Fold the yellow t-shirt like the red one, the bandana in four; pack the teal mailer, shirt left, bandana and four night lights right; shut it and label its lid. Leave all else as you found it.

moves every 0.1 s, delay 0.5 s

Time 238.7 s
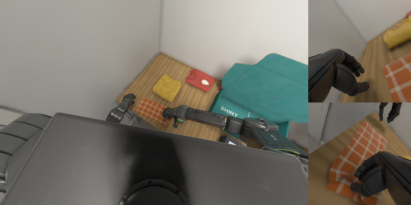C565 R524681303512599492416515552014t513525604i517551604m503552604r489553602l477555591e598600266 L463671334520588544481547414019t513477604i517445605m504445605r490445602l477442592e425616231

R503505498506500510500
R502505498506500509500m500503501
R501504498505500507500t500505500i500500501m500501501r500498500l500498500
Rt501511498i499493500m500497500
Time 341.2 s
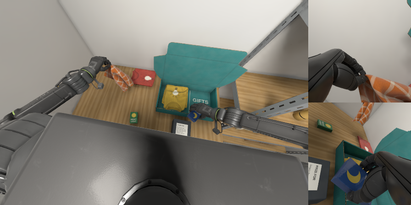C565 R563646298493599508427490568050t512508605i518571605m503571605r489571602l477568592e633561238 L439608355519579559476562425000t513463602i518453605m503455604r489458602l477456592e385579254

hold
hold
hold
hold
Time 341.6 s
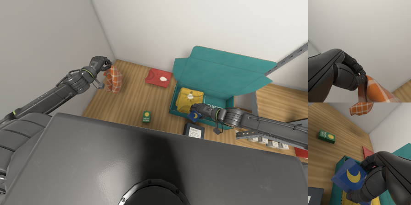C565 R564646299494599508427490568050t513509605i518571605m503571605r489571602l477568592e632561242 L440608355520578559476562425000t513463602i518453605m503455604r489458602l477456592e383579253

hold
hold
hold
hold
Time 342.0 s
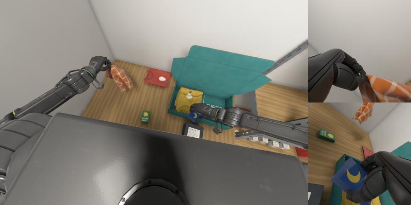C565 R562647299493599508427489568050t513509605i518571605m503571605r489571602l477568592e628561242 L438607356519579559476562425000t513463602i518453605m503455604r489458602l477456592e379579252

hold
Rt499519498m501493499l499501500
hold
hold
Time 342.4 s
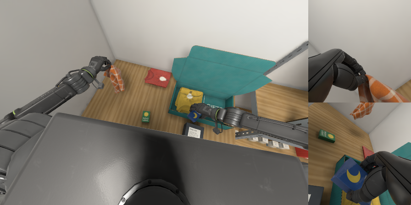C565 R563647299493599508427489568050t513509605i518571605m503571605r489571602l477568592e629561242 L439608356519579559476562425000t513463602i518453605m503455604r489458602l477456592e380579252

hold
hold
hold
hold
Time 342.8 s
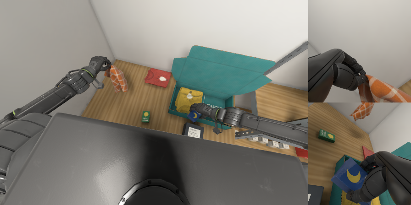C565 R563647299493599508427489568050t513509605i518571605m503571605r489571602l477569592e629561242 L439608356519579559476562425000t513463602i518453605m503455604r489458602l477456592e380579252

hold
hold
hold
hold
